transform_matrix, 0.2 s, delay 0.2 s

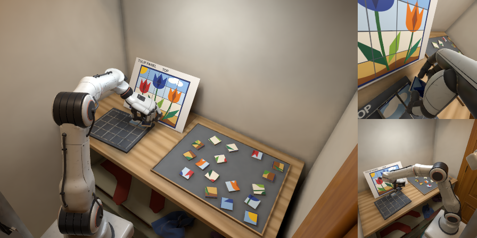R 632 70 53, 2 -1 -100, 31 -95 1, 24, tips 24 35 155, 24 98 157, 9 64 89, -15 60 80, -31 60 73. Base. Camera -213 -435 858, 73 28 -62, 39 -92 4
matrix: 0.951 0.309 0.022 0.632 0.309 -0.951 -0.007 0.070 0.019 0.014 -1.000 0.053; gripper: 0.024; thumb: 0.024 0.035 0.155; index: 0.024 0.098 0.157; middle: 0.009 0.064 0.089; ring: -0.015 0.060 0.080; little: -0.031 0.060 0.073
base: 0.000 0.000 0.000

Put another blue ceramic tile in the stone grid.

matrix: 1.000 0.024 0.007 0.643 0.024 -1.000 0.001 0.159 0.007 -0.001 -1.000 0.050; gripper: 0.009; thumb: 0.024 0.042 0.152; index: 0.025 0.091 0.155; ring: -0.015 0.061 0.080; little: -0.031 0.060 0.072
